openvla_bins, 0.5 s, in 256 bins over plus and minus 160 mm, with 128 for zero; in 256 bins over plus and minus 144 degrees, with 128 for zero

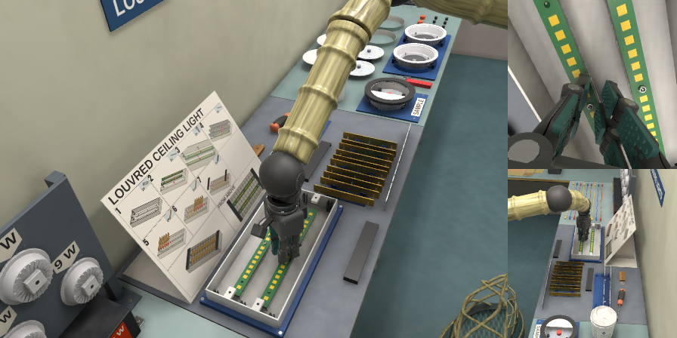R 71 183 958, 8 75 66, -44 -57 70, 17. Camera 812, -8 -75 -66

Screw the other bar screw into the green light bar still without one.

137 132 123 125 90 95 40
